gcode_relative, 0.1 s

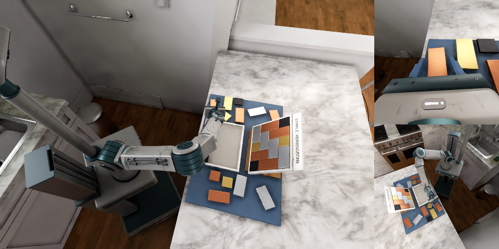R 650 107 34, 44 69 -57, 85 -53 0, 60. Base. Camera 242 -425 988, 19 45 -87, 89 -46 -4

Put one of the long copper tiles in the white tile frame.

G91 G1 X0.4 Y0.0 Z-0.5 A0.0 B0.0 C0.0 S37.4
